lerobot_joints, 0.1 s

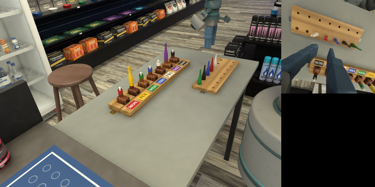R joints 22 33 101 1 47 -40, 543 -207 160, -1 2 -100, -29 96 2, 31. Torso joints 248. Base. Camera -75 642 559, 69 -47 -55, -60 -80 -8
{"j1.pos": 22.4, "j2.pos": 33.3, "j3.pos": 100.7, "j4.pos": 1.2, "j5.pos": 46.6, "j6.pos": -39.8, "grip.pos": 34, "t1.pos": 248.1, "forward.pos": 0.0, "left.pos": 0.0, "turn_left.pos": 0.0}

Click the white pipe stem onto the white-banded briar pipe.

{"j1.pos": 26.7, "j2.pos": 36.2, "j3.pos": 98.7, "j4.pos": 0.4, "j5.pos": 44.9, "j6.pos": -43.6, "grip.pos": 34, "t1.pos": 248.1, "forward.pos": 0.1, "left.pos": 0.0, "turn_left.pos": 0.0}
